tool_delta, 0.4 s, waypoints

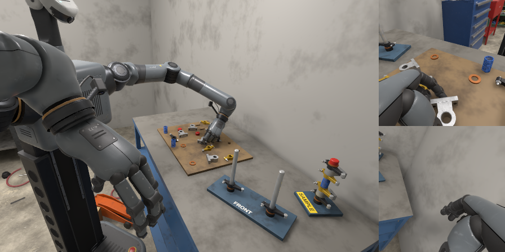R -96 255 249, 0 100 0, 90 0 -44, 96, tips 17 -13 122, 29 106 123, 6 107 125, -18 107 121. L 99 556 967, -47 87 17, 16 -11 98, 29, tips 16 -14 123, 26 -75 125, 6 -44 72, -13 -40 64. Base. Camera 586, 1 44 90, 100 -3 0

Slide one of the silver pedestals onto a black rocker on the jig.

L518493450505501491485t502479497i498520496m500500495r500500495
